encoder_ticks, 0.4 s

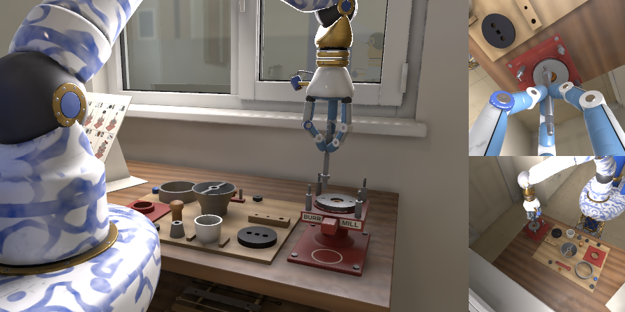R joints -3 40 -47 87 31 67 8, 508 -242 202, 0 0 -100, 52 -85 0, 2, tips 0 -8 146, 9 5 146, -9 5 146. Torso joints 530. Camera -244 -387 352, 89 41 -23, 42 -91 0
2019,2503,1511,3036,2401,2810,2138,2,0,-8,146,9,5,146,-9,5,146,530

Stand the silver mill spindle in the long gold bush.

2062,2528,1515,3015,2416,2809,2109,10,0,8,136,-14,-6,129,14,-7,129,530
